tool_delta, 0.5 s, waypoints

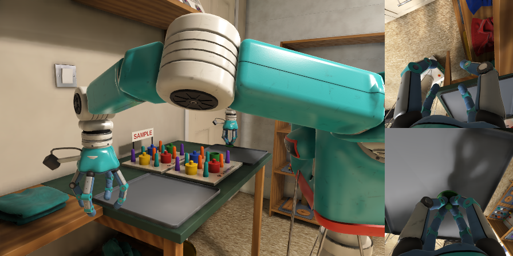R 207 308 1371, -1 100 0, 92 1 40, 9, tips 0 -12 123, 11 0 123, 0 10 123, -11 0 122. L -196 252 518, -1 100 0, -100 0 8, 60, tips 0 37 123, 37 0 123, 0 -37 123, -37 0 123. Base. Camera 363, 0 16 99, 100 -1 0

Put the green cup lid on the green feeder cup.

R420408475500500500491t500516490i476500485m500478486r521500487 L500500500500500500501t500501500i501500500m500500500r500500500
